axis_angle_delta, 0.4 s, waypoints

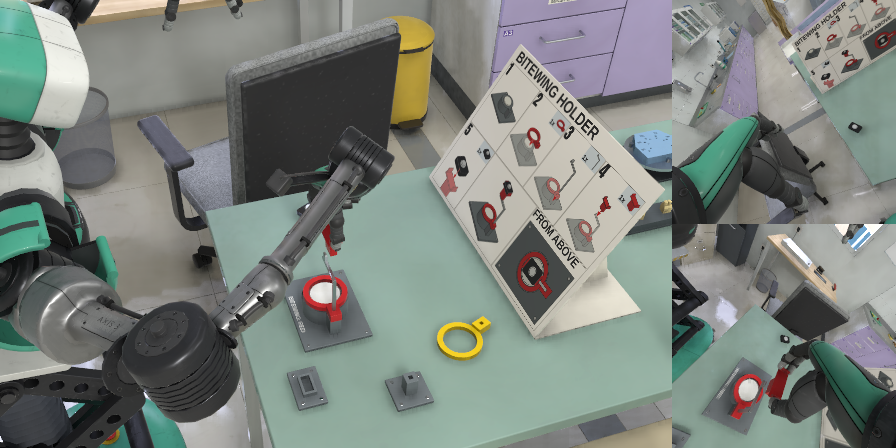R 473 -212 173, 2 -4 -100, 12 99 -4, 43, tips 15 17 124, 24 76 125, 6 76 125, -10 42 56, -22 42 51. L 421 188 335, 0 0 -100, -100 0 0, 96, tips 15 12 123, 21 -106 124, 4 -106 125, -13 -107 122, -28 -104 102. Base. Camera 125 -1000 955, 31 68 -67, 91 -41 0

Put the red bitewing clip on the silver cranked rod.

right position: -0.8 0.4 -0.1; rotation: -0.31 0.75 -0.58 0.9; gripper: 2.9; thumb: 0.1 2.2 -0.4; index: -0.1 -1.2 -0.2; middle: 0.0 -1.1 -0.3; ring: 0.0 0.0 0.0; little: 0.0 0.0 0.0
base: 0.0 0.0 0.0
